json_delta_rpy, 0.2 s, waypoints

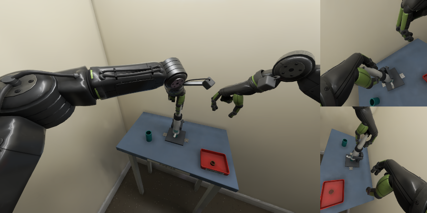R 391 -356 220, 0 0 -100, 91 43 0, 49, tips 15 15 124, 24 79 125, 6 79 125, -10 41 66, -21 39 59. L 472 -195 199, 0 -2 -100, -86 51 -1, 19, tips 16 -28 124, 24 -63 127, 6 -62 125, -10 -43 56, -22 -42 50. Base. Camera 107 -23 486, 80 -19 -57, -23 -97 0

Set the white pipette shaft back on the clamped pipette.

{"right": {"position": {"x": 0.2, "y": 0.1, "z": -0.3}, "grip": 0.52, "thumb": {"thumb_x": 0.1, "thumb_y": -1.0, "thumb_z": 0.0}, "index": {"index_x": 0.0, "index_y": 0.5, "index_z": -0.1}, "middle": {"middle_x": 0.0, "middle_y": 0.6, "middle_z": -0.1}, "little": {"little_x": 0.3, "little_y": 0.1, "little_z": -0.4}}, "left": {"position": {"x": 0.2, "y": 0.1, "z": -0.3}, "rotation": {"roll": 0.1, "pitch": 0.1, "yaw": 0.0}, "grip": 0.36, "thumb": {"thumb_x": 0.0, "thumb_y": 9.0, "thumb_z": 0.0}, "index": {"index_x": 0.0, "index_y": -12.0, "index_z": -1.0}, "middle": {"middle_x": 0.0, "middle_y": -11.0, "middle_z": 0.0}, "ring": {"ring_x": 0.0, "ring_y": 1.0, "ring_z": 2.0}, "little": {"little_x": 0.0, "little_y": 1.0, "little_z": 1.0}}, "base": {"forward": -0.2, "left": 0.1, "turn_left": 0.0}}
